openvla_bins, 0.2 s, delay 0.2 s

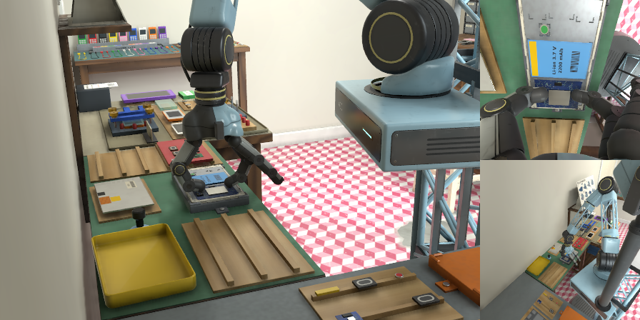R -50 56 1104, 3 94 33, 96 -13 27, 39, tips 0 -33 158, 30 124 157, 0 30 160, -30 124 157. Base. Camera 442, -4 -94 -33

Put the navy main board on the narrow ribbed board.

128 128 128 128 128 128 50 128 132 126 128 127 129 128 121 125 128 126 130 128 128 128
